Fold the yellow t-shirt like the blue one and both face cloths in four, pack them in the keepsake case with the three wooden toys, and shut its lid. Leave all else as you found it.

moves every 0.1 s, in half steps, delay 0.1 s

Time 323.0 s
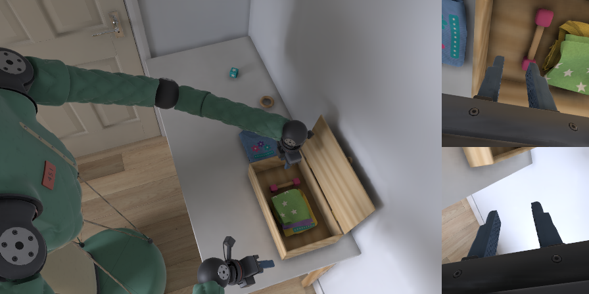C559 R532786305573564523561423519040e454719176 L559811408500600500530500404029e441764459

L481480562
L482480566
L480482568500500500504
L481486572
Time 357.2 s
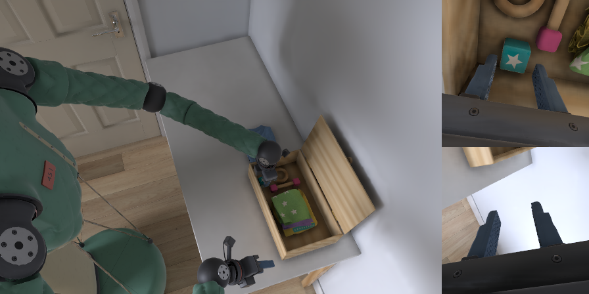C559 R532786305573564523561423519040e454720176 L539831401500600500529500404046e428775462

L498450498
L496452499
L496452499
L496450499
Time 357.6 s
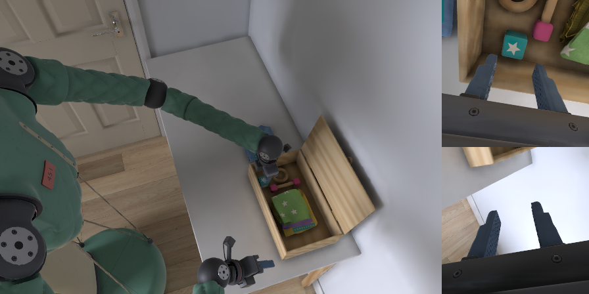C559 R532786305573564523561423519040e454719176 L539821400500600500529500404046e429772464

L496450499
L496452501
L496456501
L496470501
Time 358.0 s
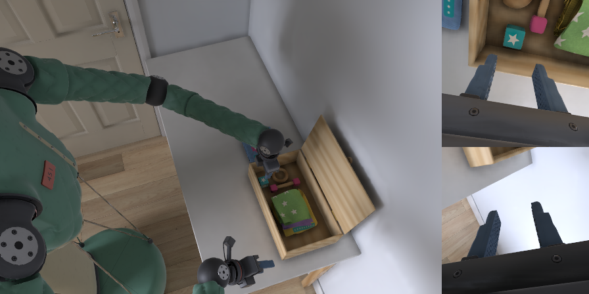C559 R532786305573564523561423519040e454719176 L539811400500600500529500404046e431770466

hold
hold
hold
L498490509490490502500
L500482516482480504500
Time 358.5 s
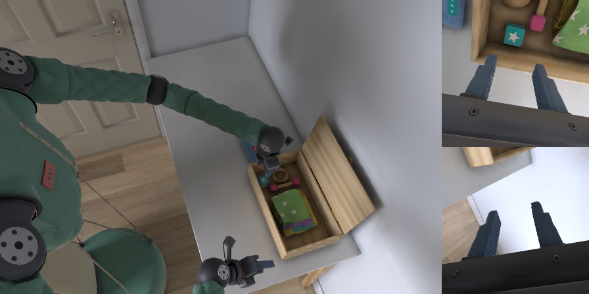C559 R532786305573564523561423519040e454719176 L539809400500600500529500404046e431769466

L501480522479478505500
L501480522479478507497
L501480522479476507500
L503482522479476505500
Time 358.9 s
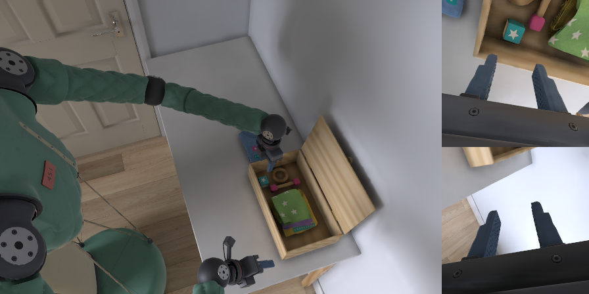C559 R532786305573564523561423519040e454719176 L539805404497599485544488411046e428771467

L505484523479478505500e496504499
L505484523479478505500
L505484523479478507500
L506484525479478507500
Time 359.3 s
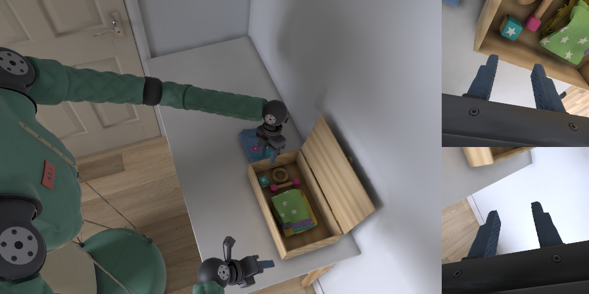C559 R532786305573564523561423519040e454719176 L541802409497595469560477423043e425773468

L508484525479476505500
L508486525477476505500
L508486525477478505500
L510486526479478505497
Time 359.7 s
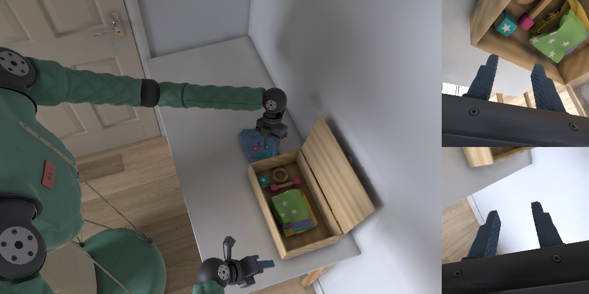C559 R532786305573564523561423519040e454719176 L543799414499588453573469440043e422776467

L510486526479476507500
L510488524479476507500
L512490524479478505500
L512490526479478505500
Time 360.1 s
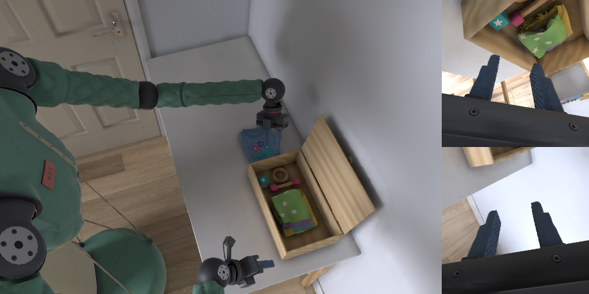C559 R532786305573564523561423519040e454719176 L545797419504581441583465456040e419779466

L512490526479478505500
L513490524479476505500
L513490524479476507500
L515490523479478507497
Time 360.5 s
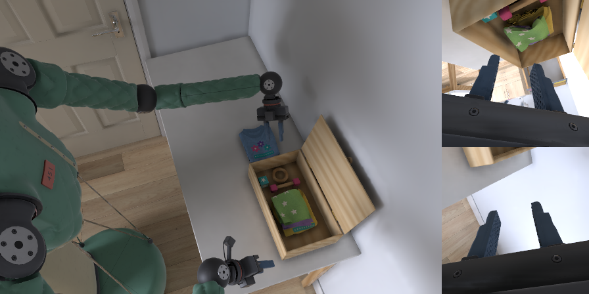C559 R532786305573564523561423519040e454719176 L549795425513569429591463480040e417781464

L515492523479478505500
L515492521479476505500
L515492521479476505500
L515492521479478505500
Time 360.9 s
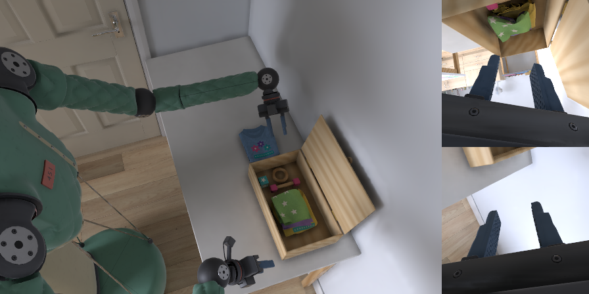C559 R532786305573564523561423519040e454719176 L553794429523558422594466502040e415784461

L517494519479478505500
L516494517479476505500
L516494517479476507500
L518494516479478507500
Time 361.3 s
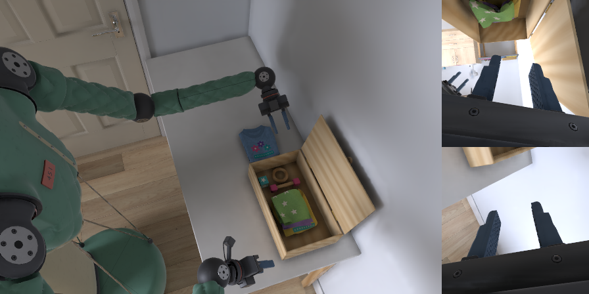C559 R532786305573564523561423519040e453719176 L557793433534546418593472523037e414787457

L520494514479478505500
L518494515479476505497
L517496513479476505500
L519496510479478505500
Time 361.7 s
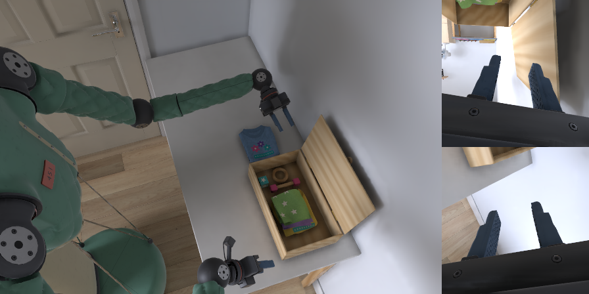C559 R532786305573564523561423519040e454719176 L561792437547535419588482543037e413790453

L519496510479478505500
L519496510479476507500
L520498506479476507500
L519496504479476505500
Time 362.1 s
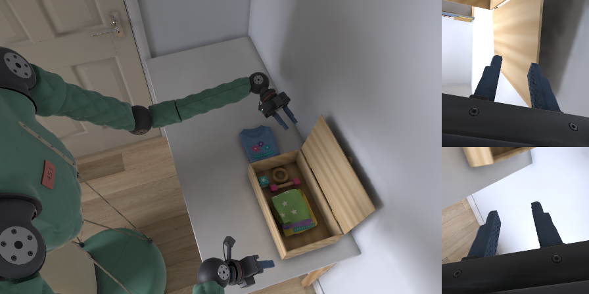C559 R532786305573564523561423519040e454719176 L566792439559524423580494559034e412793446

L519496504479476505500
L520498500479478505497
L520498500479478505500
L520498498480480504500
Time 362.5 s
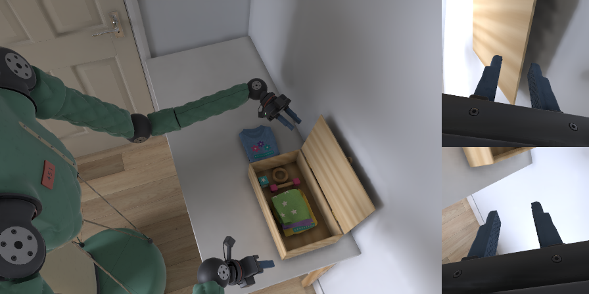C559 R532786305573564523561423519040e454719176 L570792439569516430570506571034e412796439

L520498498488486503500
L519498494
L509498496
hold
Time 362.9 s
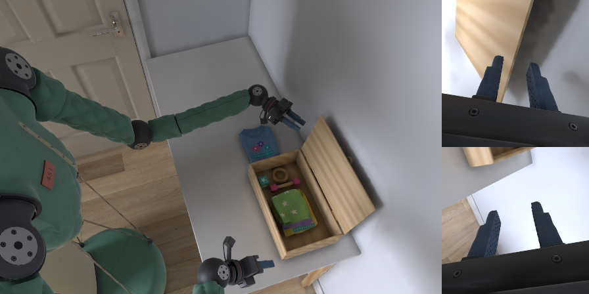C559 R532786305573564523561423519040e454719176 L576793438577511437561516578031e413797433

L496496501
hold
hold
hold
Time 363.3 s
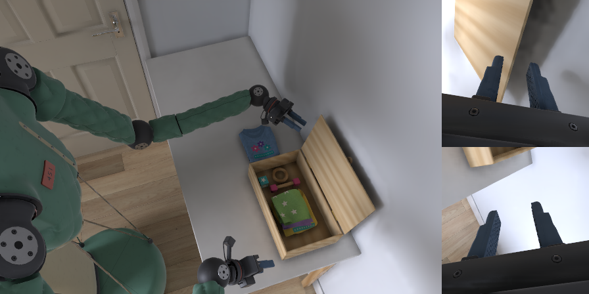C559 R532786305573564523561423519040e454719176 L576793438577511437561516578031e413797433

L500492498
L501488496
L503484493500502500500
L504482491500502498500
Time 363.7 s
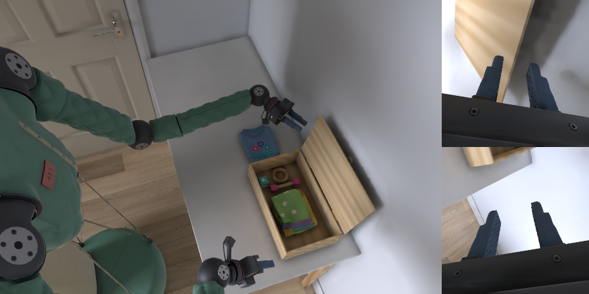C559 R532786305573564523561423519040e454719176 L577791437577511437561516577031e414797433

L508482490
L510484488502502498500
L511484487
L511486487
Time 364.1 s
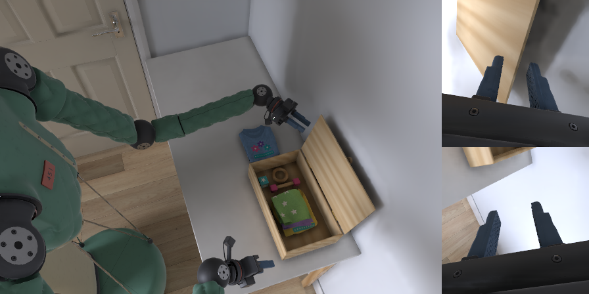C559 R532786305573564523561423519040e454719176 L579788434576510436563515577031e416795432

L513488485500502498500
L515490484
L515494484
L513496485
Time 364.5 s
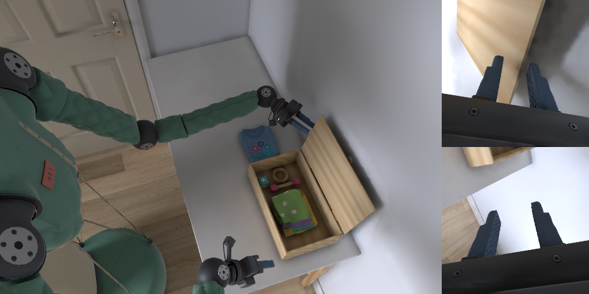C559 R532786305573564523561423519040e454719176 L583787430575510435563514576031e420794431

L511496487500502498500
L510496490
L505496495
hold
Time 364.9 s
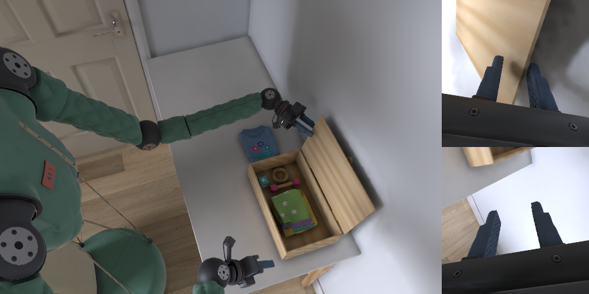C559 R532786305573564523561423519040e454719176 L586787428575509434564514575031e423792429

hold
hold
L491494498501504494497
L485490497502508489500
L483486496503510487500
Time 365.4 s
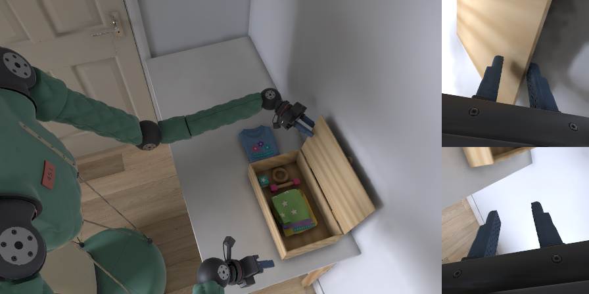C559 R532786305573564523561423519040e454719176 L585786427574508434565513575031e423792429

L483484496503512487500
L482484494503512487500
L480484494503510487500
L480486494503510487500
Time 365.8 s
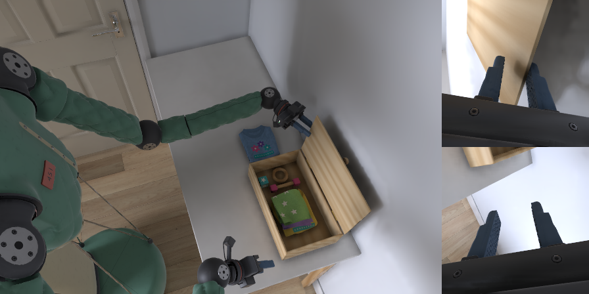C559 R532786305573564523561423519040e454719176 L582784426569503428572504569028e423792430

L480486494503512487497
L480484494503512487500
L480486494503510487500
L480488494504510489500
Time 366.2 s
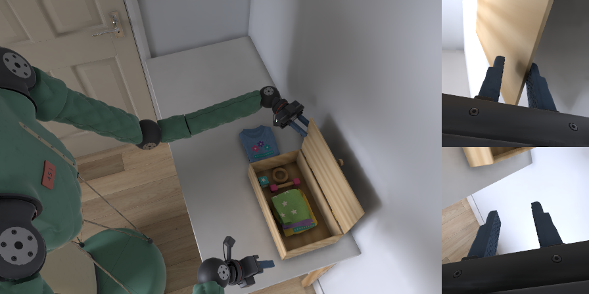C559 R532786305573564523561423519040e454719176 L579781424563498423577495563026e423792430

L478488495504510489500
L476486495505510487500
L476488495505508487500
L477488497506508488497
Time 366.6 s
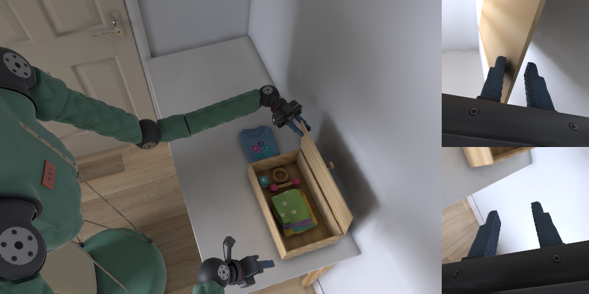C559 R532786305573564523561423519040e454719176 L574779423557496418581486557025e422792431

L476490495506510488500
L476490495505510487500
L474490495505508487500
L474492495506508488500
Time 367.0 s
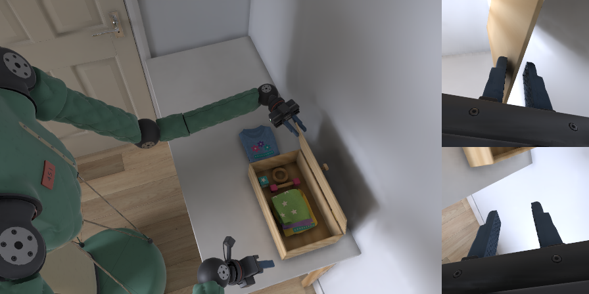C559 R532786305573564523561423519040e454719176 L570778422552495415583477552022e421793432

L474492495506508488500
L476492495506508488500
L474494494506508488497
L476498493506508488500
